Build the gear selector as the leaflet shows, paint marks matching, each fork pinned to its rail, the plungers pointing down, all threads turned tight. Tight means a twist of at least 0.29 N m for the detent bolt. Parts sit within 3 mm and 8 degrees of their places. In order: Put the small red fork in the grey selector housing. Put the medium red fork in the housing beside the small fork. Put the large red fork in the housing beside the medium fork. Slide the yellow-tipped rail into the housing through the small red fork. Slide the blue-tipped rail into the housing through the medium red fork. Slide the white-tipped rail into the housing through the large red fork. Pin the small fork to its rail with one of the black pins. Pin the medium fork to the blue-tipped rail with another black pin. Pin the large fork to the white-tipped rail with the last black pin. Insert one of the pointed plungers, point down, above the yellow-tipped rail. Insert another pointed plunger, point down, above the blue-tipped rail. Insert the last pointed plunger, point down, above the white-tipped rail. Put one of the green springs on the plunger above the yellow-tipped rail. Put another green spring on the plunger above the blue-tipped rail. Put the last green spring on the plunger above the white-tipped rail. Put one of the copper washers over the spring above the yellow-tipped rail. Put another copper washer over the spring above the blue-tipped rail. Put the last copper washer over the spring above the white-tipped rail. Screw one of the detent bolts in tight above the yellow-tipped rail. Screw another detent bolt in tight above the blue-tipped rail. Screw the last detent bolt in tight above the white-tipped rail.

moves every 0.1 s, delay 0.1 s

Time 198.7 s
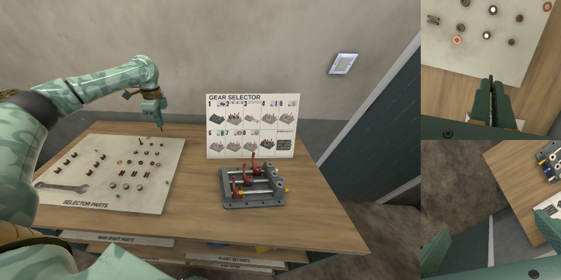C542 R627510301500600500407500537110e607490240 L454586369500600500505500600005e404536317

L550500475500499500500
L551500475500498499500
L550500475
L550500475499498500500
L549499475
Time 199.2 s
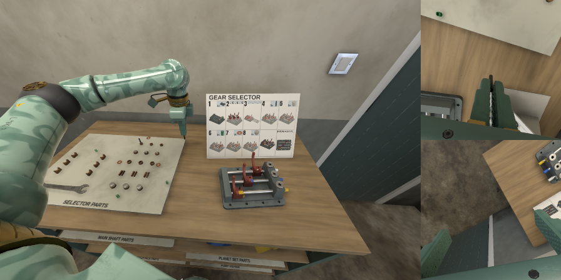C542 R627510301500600500407500537110e607490240 L480587355500600500502500600005e417534323

L549499475500498499500e535492510
L549500475e535493508
L549499475500499499500e539494507
L549499475500498500500
L549500475
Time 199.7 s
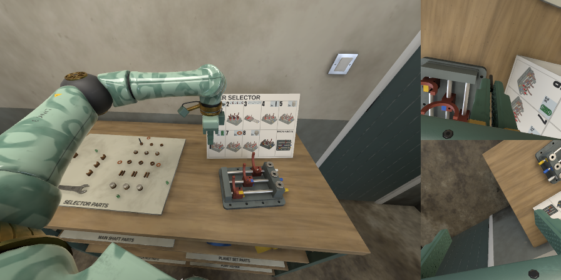C542 R627511301500600500407500537110e607491240 L504587343501600500499500600005e433531327

L550500475500499499500
L549500476500498499500
L548503476
L545511477500499499500
L532528484501499499500
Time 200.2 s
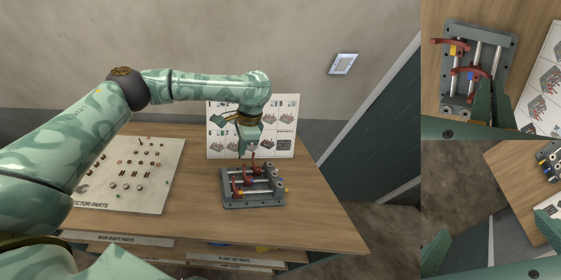C542 R627510301500600500407500537110e607490240 L533588329500600499496501600005e462529325

L517542492
L506541497
L501532500500500499500
L499518501
L499507500
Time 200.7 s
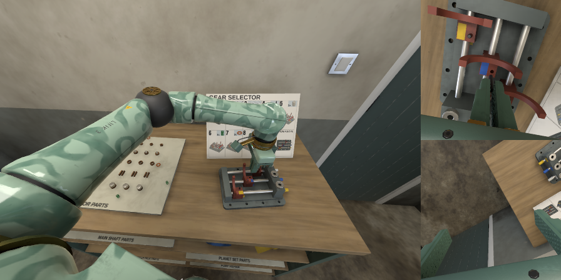C542 R627510301500600500407500537110e607490240 L540606325501600499495501600005e467541324

hold
hold
L500502501
L500504501
L500504500501500501500
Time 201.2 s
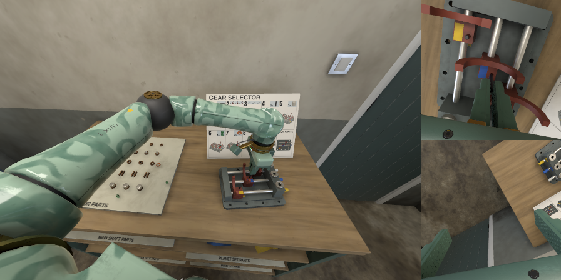C542 R627510301500600500407500537110e607490240 L540607325501600500495500600005e467541324

L500503500
L500503499500500500500
L499503499
hold
hold
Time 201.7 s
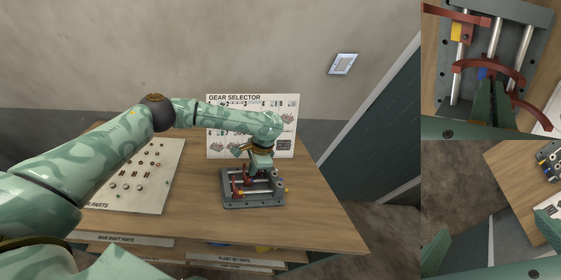C542 R627510301500600500407500537110e607490240 L540609325501600500495500600005e467542324

hold
L500507500
L500515500
L500516500
L500512499
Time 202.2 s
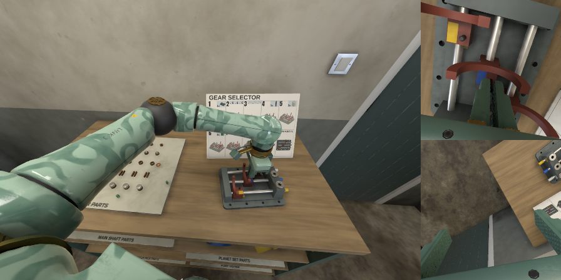C542 R627510301500600500407500537110e607490240 L540613325500600500495500600005e468544324

L499506499
L499502499
hold
hold
L500501500500500500511
hold
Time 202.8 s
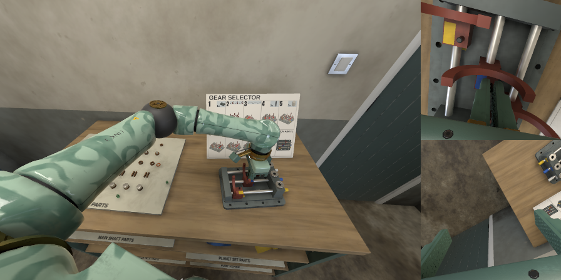C542 R627510301500600500407500537110e607491241 L540616325501600500495500600010e468546324

hold
hold
L499492499
L500480499
L500466500
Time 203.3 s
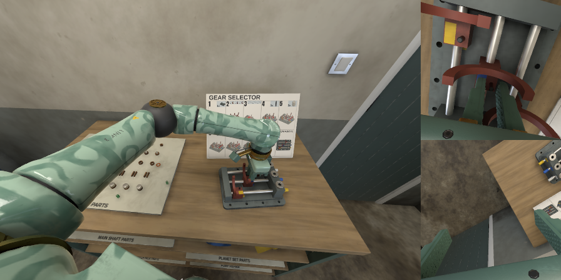C542 R627510301500600500407500537110e607490240 L540612325501600500495500600016e467544324

L500455499
L491457503500500500506
L475470510
L460484517499501500500
L452494521499502501500
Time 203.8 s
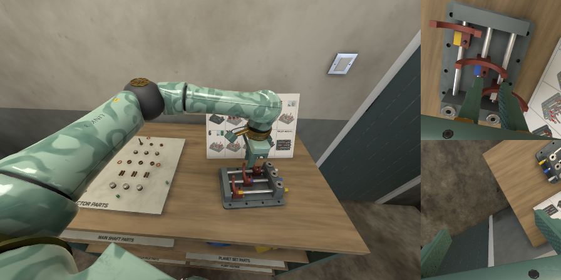C542 R627511301500600500407500537110e607491241 L531595330501600500495500600022e457534327

L449499522
L449500522500502501500
L449500522
L449500522500502500500
L449500522
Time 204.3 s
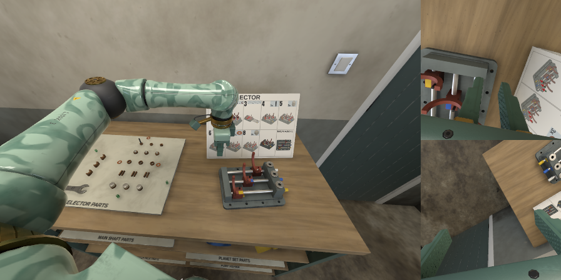C542 R627510301500600500407500537110e607490240 L504595342501600501499499600022e432535327

L450500521499501501500
L450500521499502501500
L450500522
L450500522500501501500
L451500521500501501500
